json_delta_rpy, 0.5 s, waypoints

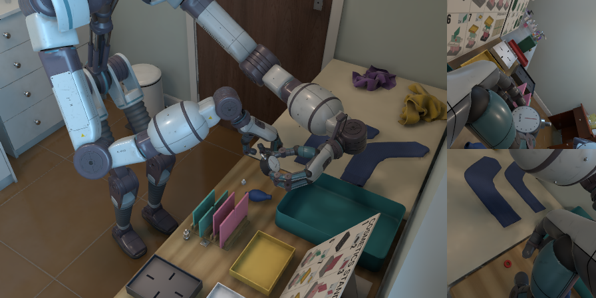R 597 149 794, -1 0 -100, 77 64 -1, 15, tips 24 34 133, 26 83 135, 8 54 93. L 734 50 902, -82 -56 -14, -58 77 27, 47, tips 22 -23 153, 30 -93 154, 5 -89 154. Camera 1277 -725 1769, -53 54 -65, 72 70 0

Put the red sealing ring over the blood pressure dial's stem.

{"right": {"position": {"x": 17.6, "y": 23.5, "z": -57.0}, "rotation": {"roll": 0.1, "pitch": -0.2, "yaw": 0.0}, "thumb": {"thumb_x": -0.4, "thumb_y": -0.7, "thumb_z": 0.4}, "index": {"index_x": 0.3, "index_y": -0.1, "index_z": -0.4}, "middle": {"middle_x": 0.5, "middle_y": 0.0, "middle_z": 0.2}}, "left": {"position": {"x": 0.7, "y": 2.5, "z": 7.8}, "rotation": {"roll": -4.0, "pitch": 4.7, "yaw": 4.0}, "grip": 0.27, "thumb": {"thumb_x": 3.7, "thumb_y": -38.0, "thumb_z": -10.7}, "index": {"index_x": -0.8, "index_y": 26.7, "index_z": -6.4}, "middle": {"middle_x": 0.6, "middle_y": 11.4, "middle_z": -3.3}}}
